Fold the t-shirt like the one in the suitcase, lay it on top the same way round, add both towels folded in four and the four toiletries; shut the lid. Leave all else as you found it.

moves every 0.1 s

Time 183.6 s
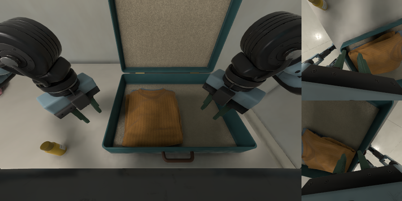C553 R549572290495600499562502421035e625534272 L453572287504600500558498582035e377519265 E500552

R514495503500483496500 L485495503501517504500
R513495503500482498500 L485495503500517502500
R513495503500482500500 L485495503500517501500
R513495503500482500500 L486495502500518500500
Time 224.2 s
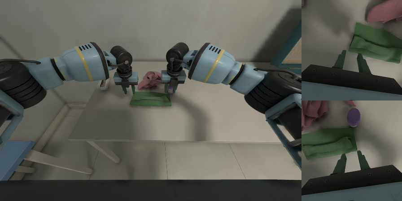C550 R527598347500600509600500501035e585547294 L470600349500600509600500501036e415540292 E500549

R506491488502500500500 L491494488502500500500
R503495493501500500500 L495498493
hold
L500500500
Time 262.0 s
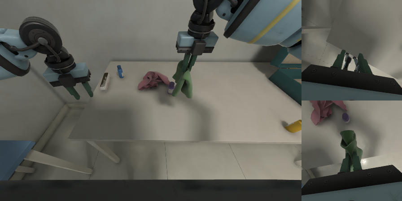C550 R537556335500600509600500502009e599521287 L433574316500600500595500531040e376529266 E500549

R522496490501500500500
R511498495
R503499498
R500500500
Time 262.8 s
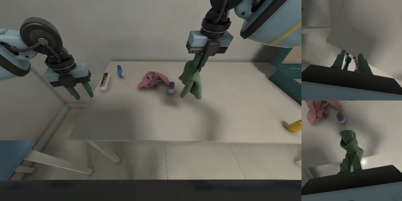C550 R543555332500600510600500500009e604521284 L433574316500600499595500531040e376529266 E500549

R500499500501512502500
R501498500501516503500
R501498500501519503500
R501498500502519503500
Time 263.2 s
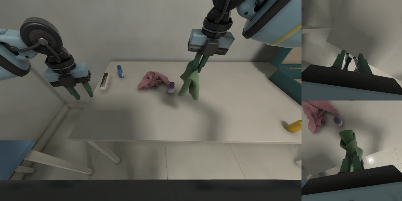C550 R543555332498599511598504478009e605521284 L433574316500600499595500531040e376529266 E500549

R501499501502519503500
R501499501502519503500
R501498500501519503500
R501498500501519504500
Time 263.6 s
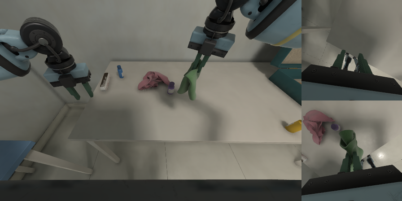C550 R544554332497599514587509452009e607521283 L433574316500600499595500531040e376529266 E500549

R501498500502519504500e504495496
R501499500502519503500
R501499500502519503500
R501498500501519503500
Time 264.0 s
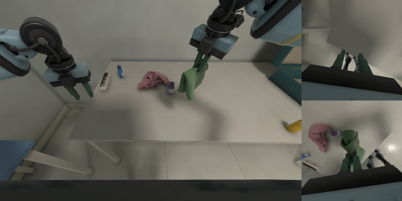C550 R544553332497598517573514433009e608519281 L433574316500600499595500531040e376529266 E500549

R501498500501519503500
R501498500502519503500
R502499500502519503500
R502499500501519503500
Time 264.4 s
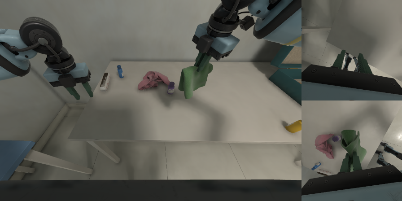C550 R545552332497598521547519414009e609519281 L433574316500600499595500531040e376529266 E500549

R501499501501519503500
R501498501502519503500
R501498500502519503500
R501499500502519504500
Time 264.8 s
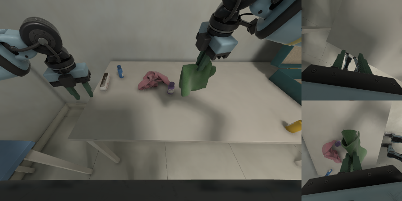C550 R545552333499597523520523405009e609518280 L433574316500600499595500531040e376529266 E500549

R501499500501516503500
R501499500501512502500
R501499500500508501500
hold
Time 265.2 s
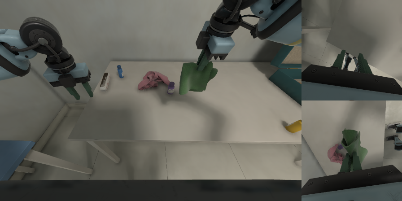C550 R546551333500597524501524403009e610518280 L433574316500600499595500531040e376529266 E500549

hold
hold
hold
B500499500
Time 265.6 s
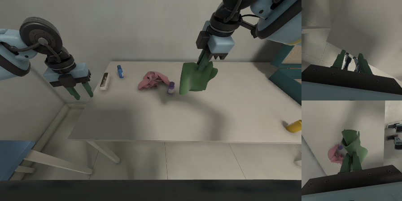C550 R546551333500597524501524403009e610518280 L433574316500600499595500531040e376529266 E500549

B500497500
B500496500
B501495500
B501494500
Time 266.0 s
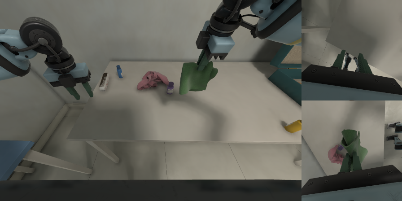C550 R546551333500597524501524403009e610518280 L433574316500600499595500531040e376529266 E500549

B501492500
B500491500
B500490500
B501489500
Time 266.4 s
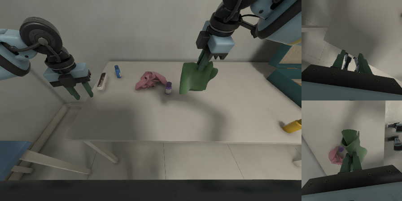C550 R546551333500597524501524403009e609518280 L433574316500600499595500531040e376529266 E500549

B501488500
B501486500
B502485500
B502484500
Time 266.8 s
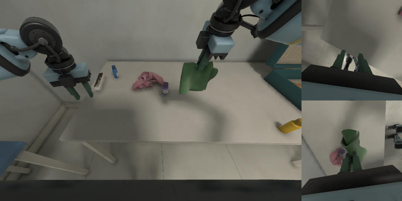C550 R546551333500597524501524403009e610518280 L433574316500600499595500531040e376529266 E500549

B501483500
B501482500
B502481500
B502479500
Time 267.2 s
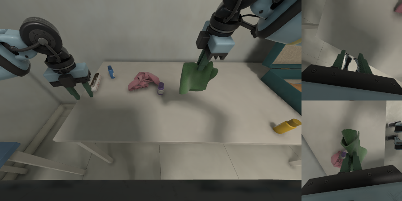C550 R546551333500597524501524403009e610518280 L433574316500600499595500531040e376529266 E500549

B502478500
B502477500
B502476500
B502475500
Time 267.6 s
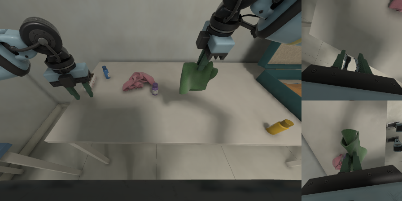C550 R546551333500597524501524403009e610518280 L433574316500600499595500531040e376529266 E500549

R500500500 B502475500
B502474500
B502472500
B502471500
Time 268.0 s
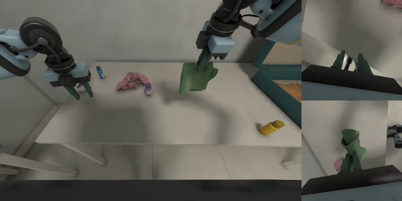C550 R546551333500597524501524403009e610518280 L433574316500600499595500531040e376529266 E500549

B502470500
B503470500
B503469500
B503468500
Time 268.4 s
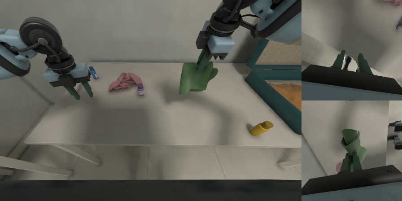C550 R546551333500597524501524403009e610518280 L433574316500600499595500531040e376529266 E500549

B503467500
B503466500
B503465500
B503465500
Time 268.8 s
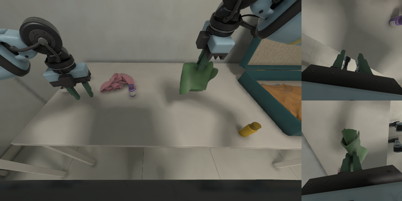C550 R546551333500597524501524403009e610518280 L433574316500600499595500531040e376529266 E500549

B503465500
B503464500
B503463500
B503462500
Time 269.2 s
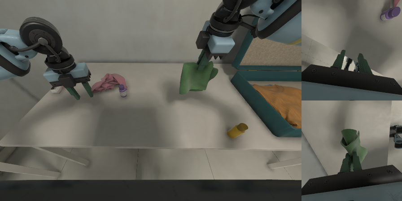C550 R546551333500597524501524403009e610518280 L433574316500600499595500531040e376529266 E500549

B503461500
B503461501
B503461501
B503461500
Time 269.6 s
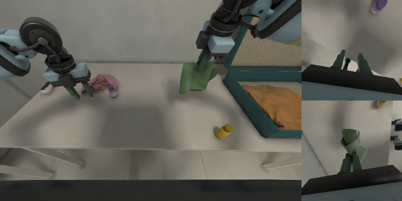C550 R546551333500597524501524403009e611518280 L433574316500600499595500531040e378529266 E500549

B503460500
B503459500
B504459500
B504459500
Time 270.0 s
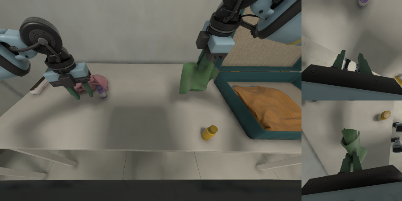C550 R546551333500597524501524403009e609518280 L433574316500600499595500531040e376529266 E500549

B503459500
B503459500
B503458500
B504458500
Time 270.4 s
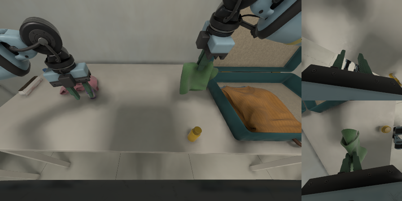C550 R546551333500597524501524403009e610518280 L433574316500600499595500531040e376529266 E500549

B504458500
B504458500
B503458500
B503458500
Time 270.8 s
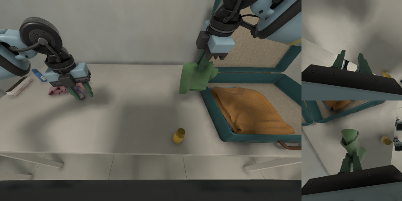C550 R546551333500597524501524403009e610518280 L433574316500600499595500531040e376529266 E500549

B503458500
B504458500
B504458500
B503459500
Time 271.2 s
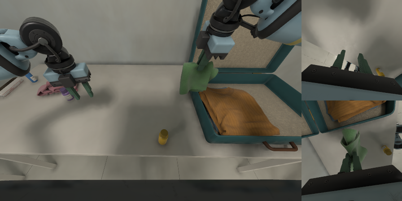C550 R546551333500597524501524403009e612518280 L433574316500600499595500531040e378529266 E500549

B503459500
B503459500
B504459500
B504459500
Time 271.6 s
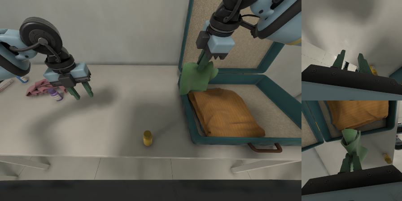C550 R546551333500597524501524403009e609518280 L433574316500600499595500531040e376529266 E500549

B503459500
B503460500
B503461500
B503461500
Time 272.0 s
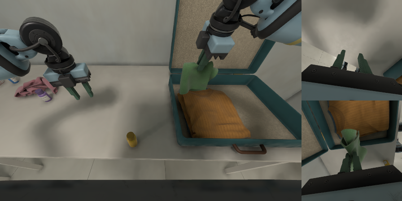C550 R546551333500597524501524403009e609518280 L433574316500600499595500531040e376529266 E500549

B503461500
B504462500
B504463500
B503463500
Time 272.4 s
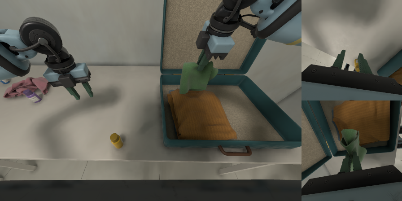C550 R546551333500597524501524403009e609518280 L433574316500600499595500531040e376529266 E500549

B503464500
B503465500
B503465500
B502465501
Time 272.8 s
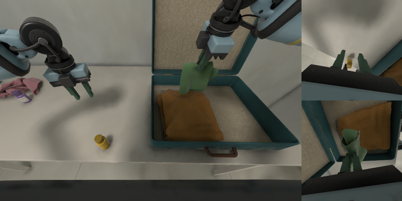C550 R546551333500597524501524403009e610518280 L433574316500600499595500531040e376529266 E500549

B502466501
B503468500
B503469499
B503469500
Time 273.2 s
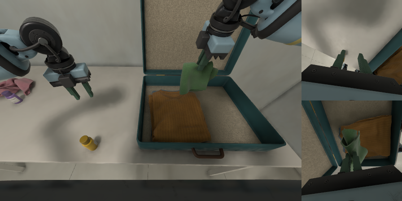C550 R546551333500597524501524403009e609518280 L433574316500600499595500531040e376529266 E500549

B503470500
B502471500
B502471500
B502472500
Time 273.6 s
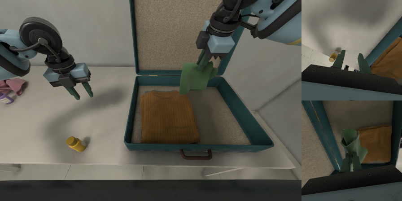C550 R546551333500597524501524403009e611518280 L433574316500600499595500531040e377529266 E500549

B502474500
B502475500
B502476500
B502476500
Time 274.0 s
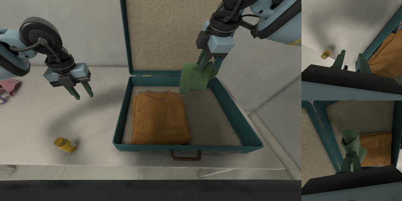C550 R546551333500597524501524403009e611518280 L433574316500600499595500531040e377529266 E500549

B502477500
B502479500
B502480500
B502481500
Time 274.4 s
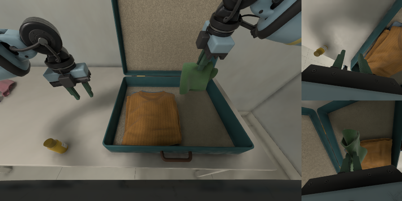C550 R546551333500597524501524403009e609518280 L433574316500600499595500531040e376529266 E500549

B501482500
B501483500
B501485500
B501486500
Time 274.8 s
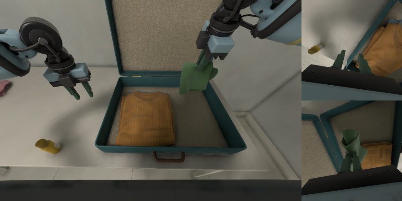C550 R546551333500597524501524403009e609518280 L433574316500600499595500531040e376529266 E500549

B501487500
B501488500
B501489500
B501490500
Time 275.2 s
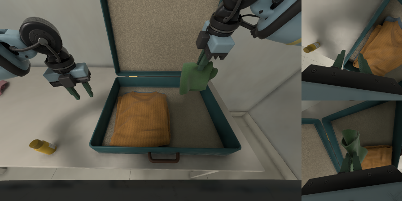C550 R546551333500597524501524403009e609518280 L433574316500600499595500531040e376529266 E500549

B501492500
B501493500
B501494500
B500495500
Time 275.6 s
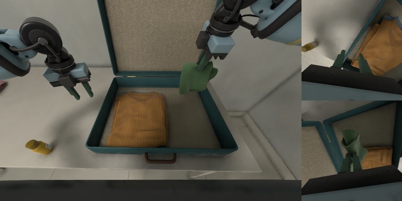C550 R546551333500597524501524403009e610518280 L433574316500600499595500531040e376529266 E500549

hold
B500498500
hold
hold
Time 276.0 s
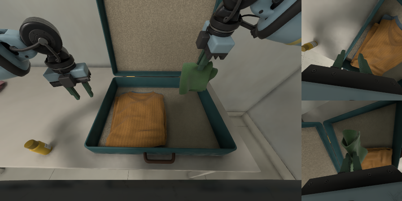C550 R546551333500597524501524403009e610518280 L433574316500600499595500531040e376529266 E500549

hold
hold
E499499
E486499
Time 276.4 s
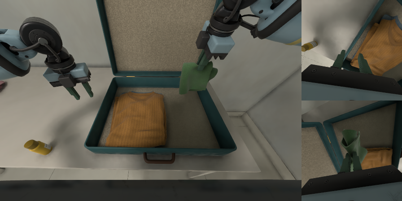C550 R546551333500597524501524403009e609518280 L433574316500600499595500531040e376529266 E500549

E464500
E445500
E444500
hold
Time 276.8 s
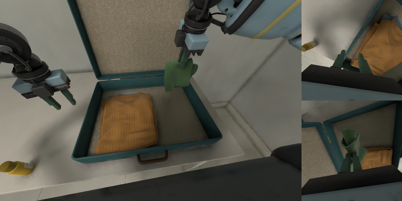C550 R526551339496597524518524405009e598518299 L418574302500600499588500547040e371529242 E490549

hold
hold
hold
hold
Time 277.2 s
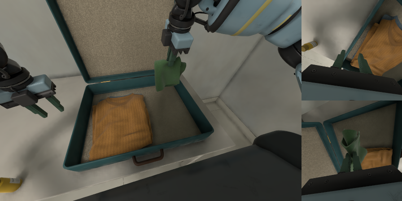C550 R518551340494597523524524406009e593518305 L413574297500600499585500553040e370529234 E486549

hold
hold
hold
hold
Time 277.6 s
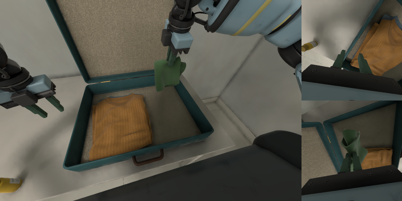C550 R518551340494597523524524406009e593518305 L413574297500600499585500553040e370529234 E486549

hold
hold
hold
hold
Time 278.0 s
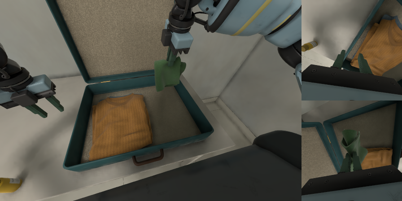C550 R518551340494597523524524406009e593518305 L413574297500600499585500553040e370529234 E486549

hold
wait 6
R498505504503500501500
R497511508506500501500
R495517512509501502500
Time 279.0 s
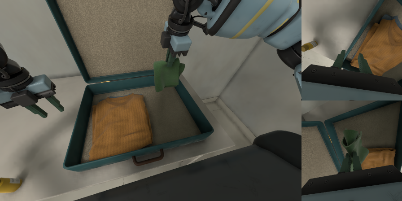C550 R518553341493596526524527407009e593519305 L413574297500600499585500553040e370529234 E486549

R493521516512501503500
R493523517513500504500
R493524517514500504500
R492523517514500503500
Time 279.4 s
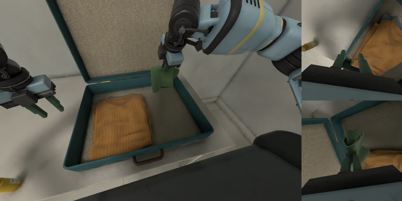C550 R515563348489589544522546414009e595525306 L413574297500600499585500553040e370529234 E486549

R492523517514500503500
R492523517514500503500
R493522517513500503500
R495517514511500503500
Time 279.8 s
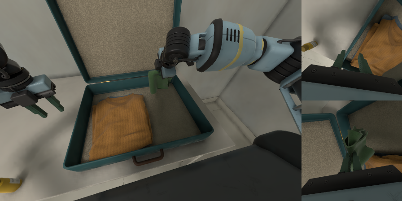C550 R511573356485578560520562424009e595532307 L413574297500600499585500553040e370529234 E486549

R496512510508500502500
R498506505
R499502501502500501500
hold
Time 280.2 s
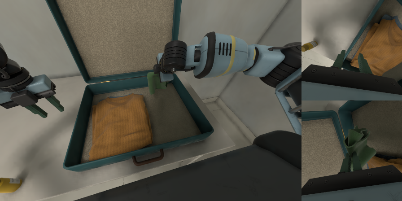C550 R510576358483573566518568429008e595534307 L413574297500600499585500553040e370529234 E486549

hold
hold
hold
hold
